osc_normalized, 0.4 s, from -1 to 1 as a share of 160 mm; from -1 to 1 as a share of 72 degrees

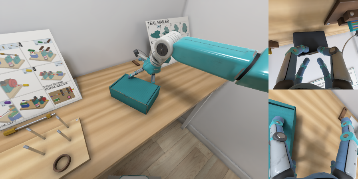R 585 -49 878, 46 26 -85, 42 -91 -6, 126, tips 0 -90 112, 87 0 115, 0 88 115, -87 0 115. L 92 854 901, 59 66 -47, -80 41 -44, 35, tips 0 24 123, 24 0 123, 0 -24 123, -24 0 123. Base. Head 1 43. Camera 158 1 1169, 73 1 -69, 1 -100 0

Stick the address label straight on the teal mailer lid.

[0.000, 0.000, 0.000, 0.000, 0.000, 0.000, -1.00, 0.000, 0.000, 0.000, 0.000, 0.000, 0.000, 0.000, 0.000, 0.000, 0.005, 0.000, 0.006, 0.001, 0.016, -0.016, 0.000, 0.000, 0.000, 0.59, 0.000, -0.033, -0.002, -0.033, 0.000, -0.001, 0.000, 0.030, -0.003, 0.027, 0.000, -0.003, 0.000, 0.000, 0.000, 0.000, 0.000]
